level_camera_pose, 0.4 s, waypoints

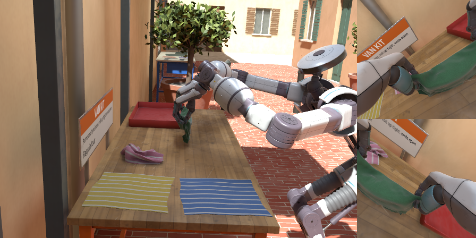R 56 460 1956, 0 100 0, -100 0 -4, 0, tips 20 53 151, 29 70 154, 6 64 151. L 47 461 1710, 0 100 -1, 100 0 -6, 0, tips 21 -53 151, 30 -71 154, 6 -66 151. Base. Camera 1459, 1 26 97, 100 -4 0
R514615739500600500400500496000t500500500i500500500m500500500 L512615678500600499600500494000t500500500i500500500m500500500 B500500500

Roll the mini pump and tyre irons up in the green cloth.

R507615739500600500400500496000t504519492i500482493m500499499 L504615678499600499600501494000t503481492i499516494m500502499
